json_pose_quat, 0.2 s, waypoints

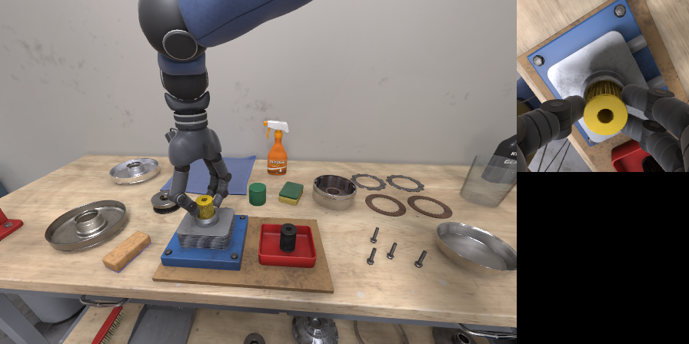R 530 165 141, 0 0 -100, 84 -54 0, 31, tips 0 -27 177, 15 26 178, -15 26 178. Camera 145 6 432, 88 7 -47, 8 -100 0
{"arm": {"position": [0.530, 0.165, 0.141], "rotation": [0.002, -0.877, -0.480, 0.001], "gripper": 0.031, "thumb": [0.000, -0.027, 0.177], "index": [0.015, 0.026, 0.178], "middle": [-0.015, 0.026, 0.178]}}

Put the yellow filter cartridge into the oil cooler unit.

{"arm": {"position": [0.530, 0.165, 0.140], "gripper": 0.036, "thumb": [0.000, -0.030, 0.177], "index": [0.015, 0.030, 0.178], "middle": [-0.015, 0.030, 0.178]}}
